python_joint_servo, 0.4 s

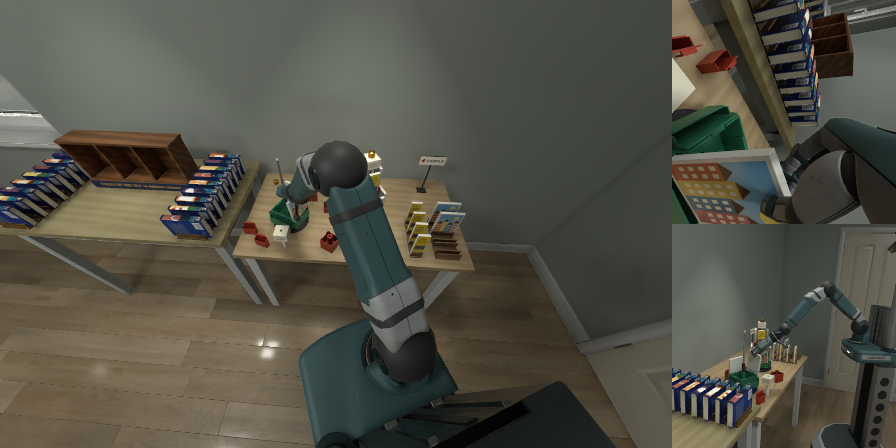R joints -10 42 99 -15 -51, 729 96 215, 49 -39 -78, 67 74 5, 7, tips 16 34 124, 21 56 125, 4 55 125. Torso joints 646. Base. Head -19 50. Camera 13 148 873, 60 -21 -77, -32 -95 0
arm.servo_j([-0.166, 0.738, 1.729, -0.264, -0.889])
arm.gripper.move(0.007)
arm.move_thumb(0.016, 0.034, 0.124)
arm.move_index(0.021, 0.056, 0.125)
arm.move_middle(0.004, 0.055, 0.125)
torso.move(0.646)
base.move(0.000, 0.000, 0.000)
head.move(-0.327, 0.878)

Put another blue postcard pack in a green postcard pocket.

arm.servo_j([-0.167, 0.761, 1.718, -0.268, -0.879])
arm.gripper.move(0.000)
arm.move_thumb(0.016, 0.048, 0.119)
arm.move_index(0.021, 0.048, 0.121)
arm.move_middle(0.004, 0.049, 0.122)
head.move(-0.328, 0.878)
